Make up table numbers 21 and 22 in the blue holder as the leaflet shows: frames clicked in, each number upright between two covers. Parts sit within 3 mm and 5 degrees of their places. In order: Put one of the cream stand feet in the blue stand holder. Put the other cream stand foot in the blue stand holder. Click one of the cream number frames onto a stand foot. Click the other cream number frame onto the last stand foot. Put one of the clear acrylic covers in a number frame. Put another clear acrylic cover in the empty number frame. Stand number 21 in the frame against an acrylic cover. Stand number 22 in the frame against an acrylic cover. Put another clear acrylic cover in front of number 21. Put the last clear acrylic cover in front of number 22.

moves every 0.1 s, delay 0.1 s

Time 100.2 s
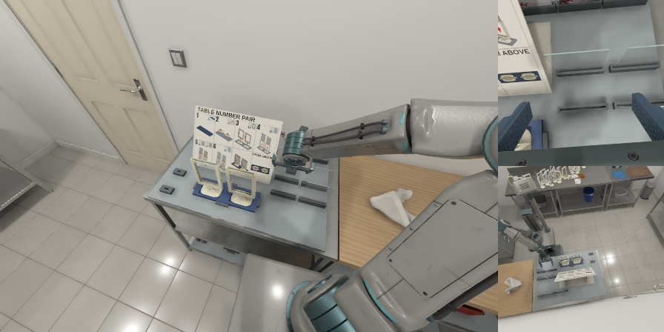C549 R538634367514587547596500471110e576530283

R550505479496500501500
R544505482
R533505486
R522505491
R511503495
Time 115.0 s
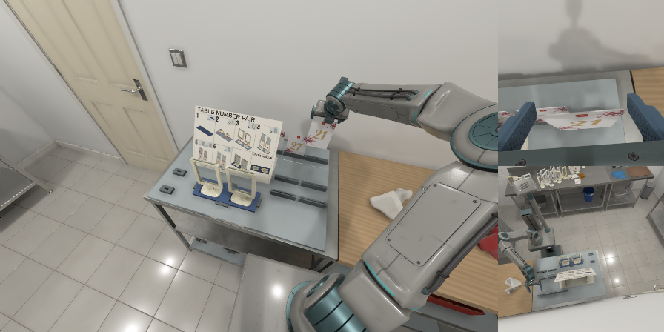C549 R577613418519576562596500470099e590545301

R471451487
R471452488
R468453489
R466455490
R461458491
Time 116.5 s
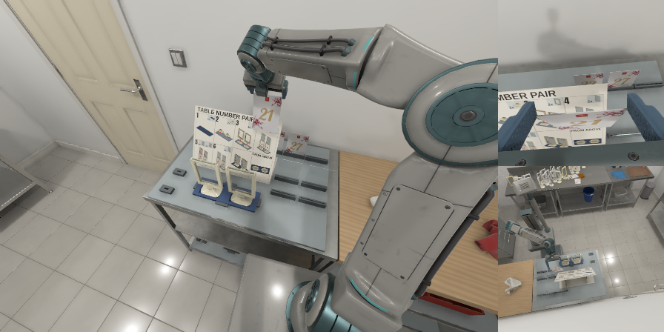C549 R511579401520574564595500470099e557530296

R448512477501499500500e480502509
R448512477
R449512477
R449512477
R449512477
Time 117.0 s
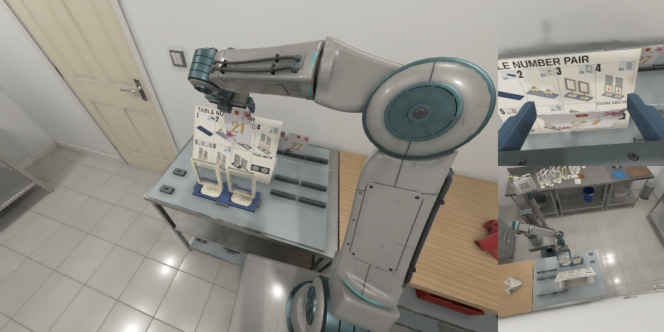C549 R485585390519574565596501471099e547531300

R449511477
R450511478501500500500
R455511480e472512515
R463511483
R473509488
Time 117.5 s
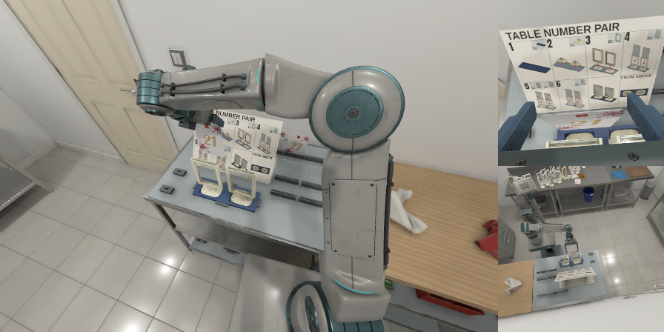C549 R463591380520573565596500471099e532536307

R482507491
R491504495
hold
hold
hold
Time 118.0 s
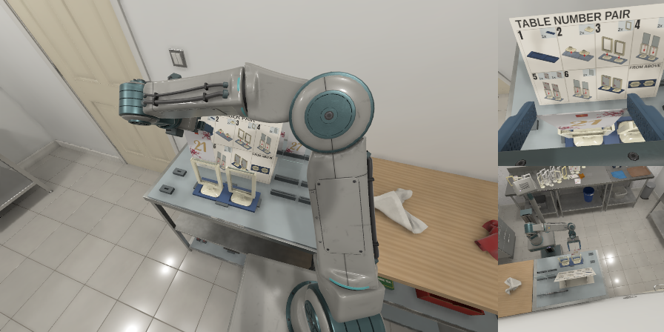C549 R455594376520573565596501471099e526539310

hold
R499502500
R499504500
R500504500
R500503500
R501504500
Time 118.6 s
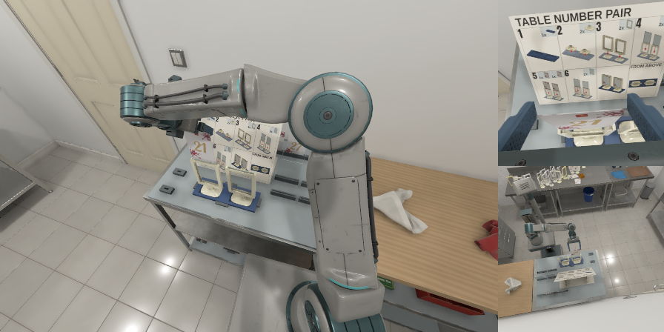C549 R454595376519573565596501471099e526539310

R500506500
R500506500
R500505500
hold
hold
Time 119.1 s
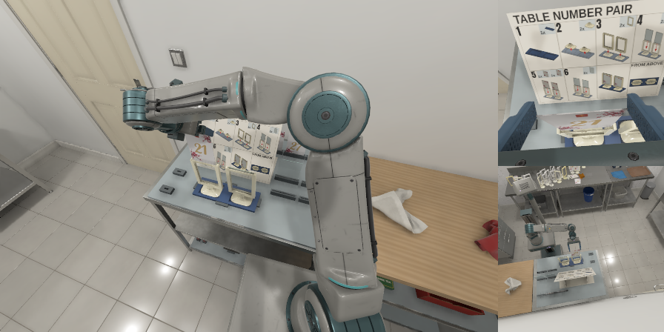C549 R454598376519573565596501471099e526539311

hold
R501509499
R501520500
R500532500
R500538501e496511513
R500542500e495513516
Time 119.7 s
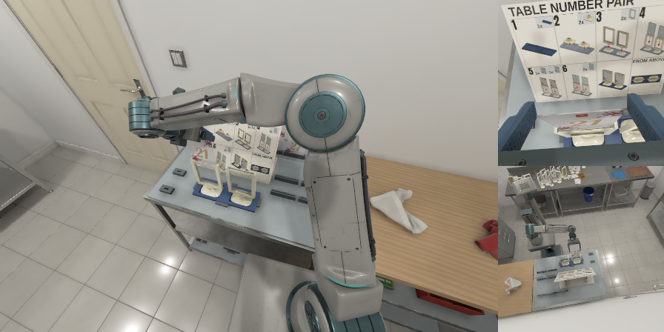C549 R454603376519573565596501471100e525541313

R500544500e494514516
R500542500e492514514
R500539500e492514512
R501530500e494511510
R501521500
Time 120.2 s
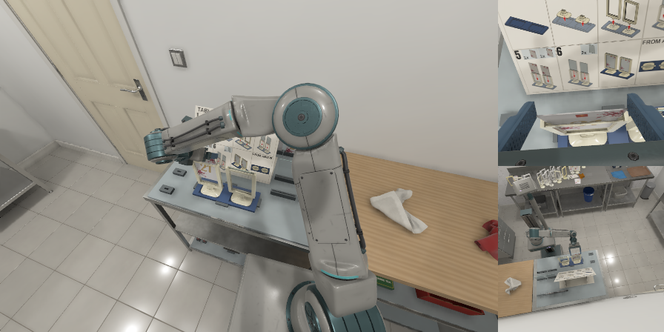C549 R454626376519573565596501471100e522547320

R500510499
R500504499500500500510
R500500500
hold
hold
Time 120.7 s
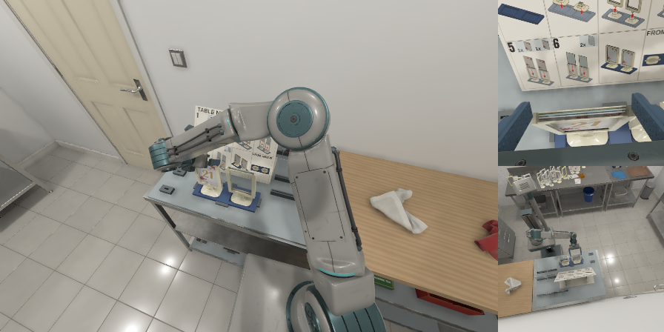C549 R454632376520573565596501471109e521550322

hold
hold
R503490502500499500460
R508481506501497500500
R521477516503492500500
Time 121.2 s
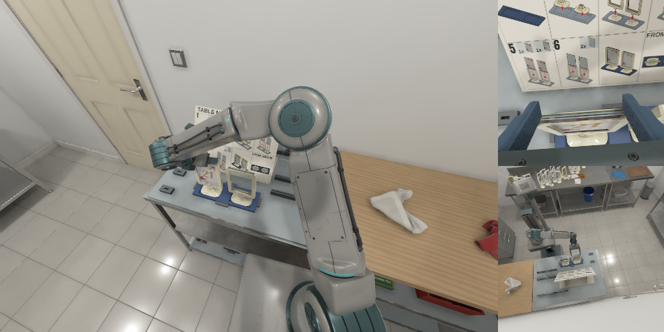C549 R455629376519573566596500472074e522549321

R534480526505486499500
R542483534508484498500e544481485
R544485535511484498500e542483484
R543486534512484499500e539485482
R543486533512483499500e537486481
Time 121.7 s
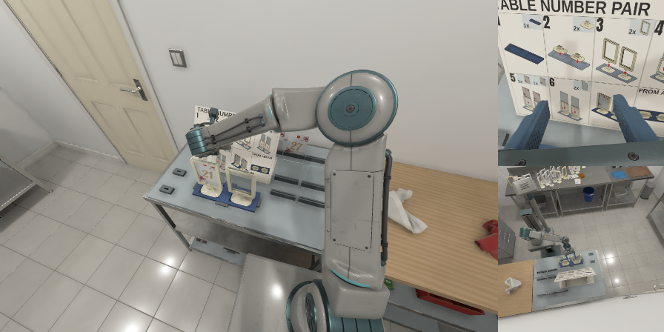C549 R472620391504563577600500495070e538540314

R544485534510482498500
R543486535507482498500
R541485535503481497500
R538486534501481497500
R528489526499486497500
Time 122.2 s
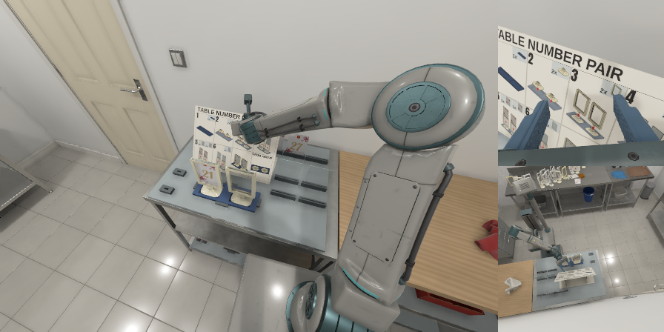C549 R493613408480554582596496526070e556535306

R516494516499492499500
R507496510499495500500
R508497509499495500500
R509497510499495499500e496499499
R508496510499495499500e493498499
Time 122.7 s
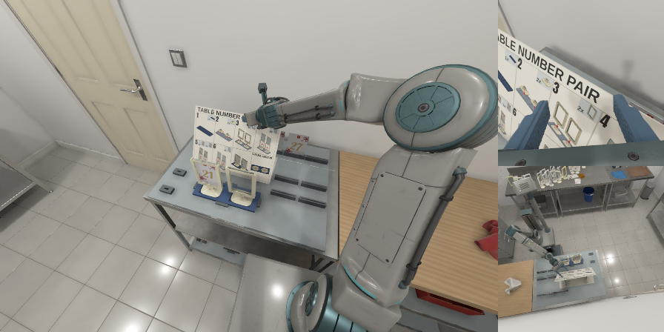C549 R501610416470556577592494540070e560535304

R506499510499495499500e479495498
R508497510499496500500e465492495
R512493514499494500500e461495497
R518490520498491500500
R525493524497488499500
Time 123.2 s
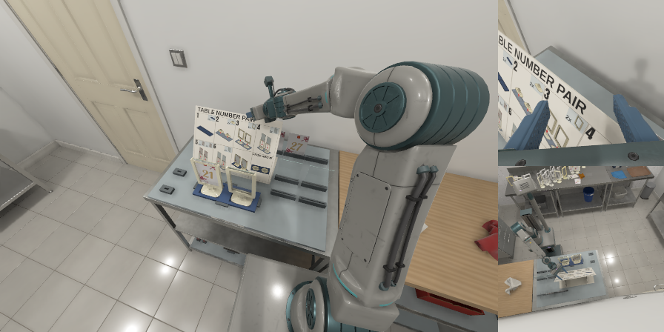C549 R506608422463558573587494549070e548532303

R530498528495486498500
R534501531495483498500
R538506532494482497500
R542513529493481497500
R542521521493481495500
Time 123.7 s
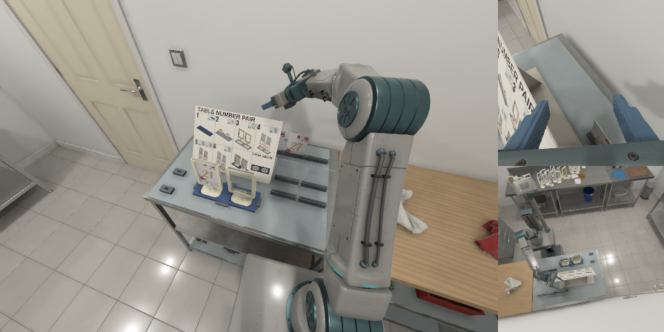C549 R519608435449564557573496569070e549542317

R541528515493482494500
R536532506494483494500
R530536498495484494500
R519536487496485494500
R506535477497485495500
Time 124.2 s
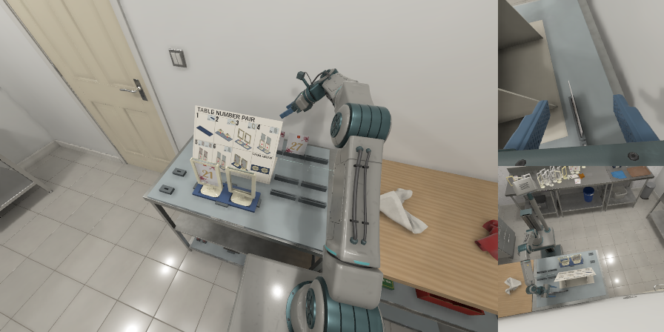C549 R539624440442576530546500589070e558564335

R497530474498487496500
R493523479499490497500
R494513488499494498500
R497506495
hold
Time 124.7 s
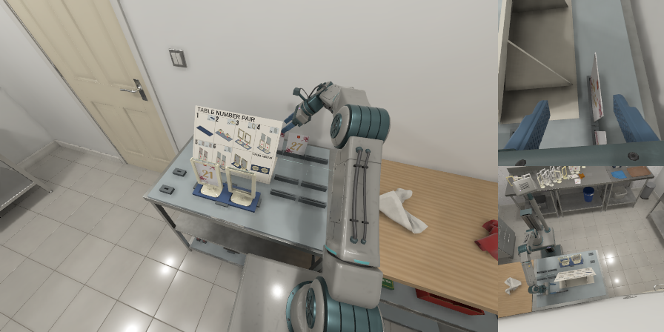C549 R538636431442580518530500596070e559565336

hold
R500499500
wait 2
R499504503
R497511509500500500497
R496518514
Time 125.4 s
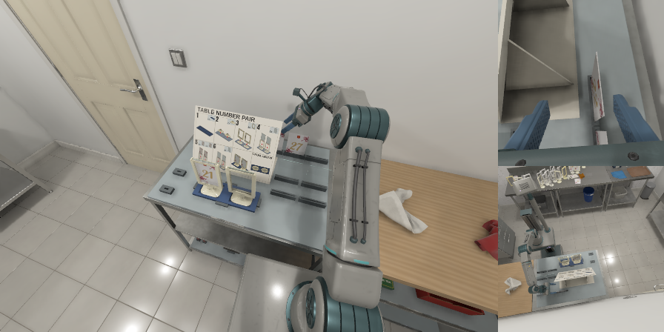C549 R538636431442580518530500596070e559566337

R495522516500499500497
R496521511501500501497
R498518506501500501497
R500511501500500500497
R501505500500500500497
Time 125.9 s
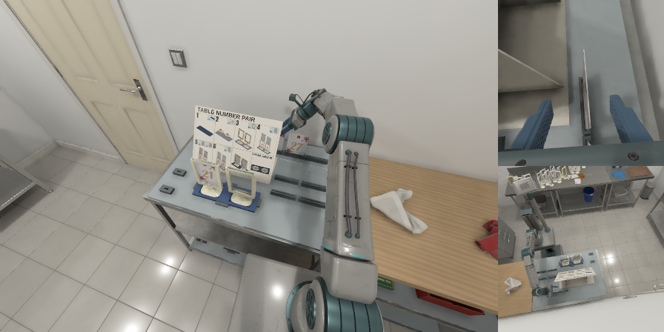C549 R536645437442579518529500596062e559575342

R500501500500500500497
R500500500500500500497
R500500500500500500497
R500500500500500500497
R500499499500500500497
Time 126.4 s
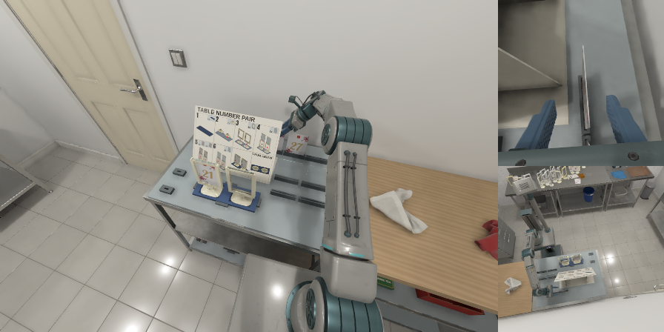C549 R536647437442579517529500596055e559577342

R500499499500500500497
R500500500500500500497
R500500500500500500497
R500500500500500500497
R500500500500500500497
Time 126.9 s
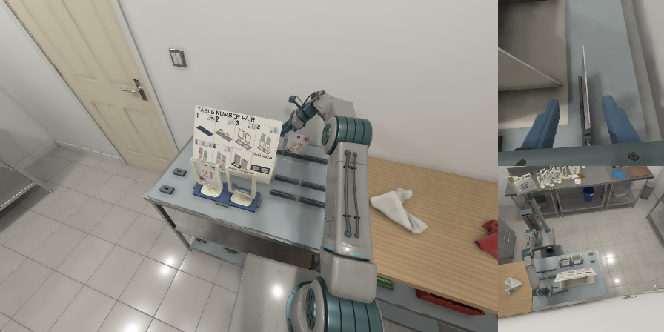C549 R537647437442579517529500596047e559576342

R500500500500500500497
R500500500500500500497
R500500500500500500497
R500499500500500500497
R500500500500500500497
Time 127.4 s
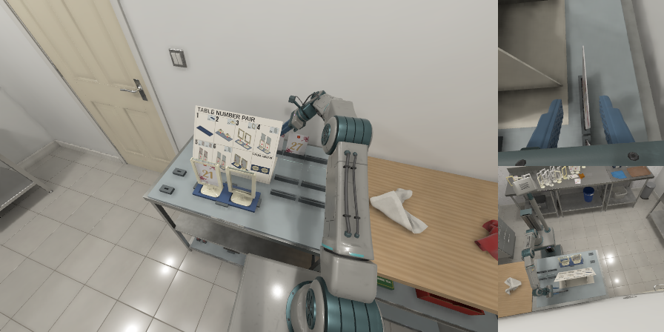C549 R536647437442579517529500596040e559576342

R500500500500500500497
R500500500500500500497
R501500500500500500497
R501500500500500500497
R500500499500500500497
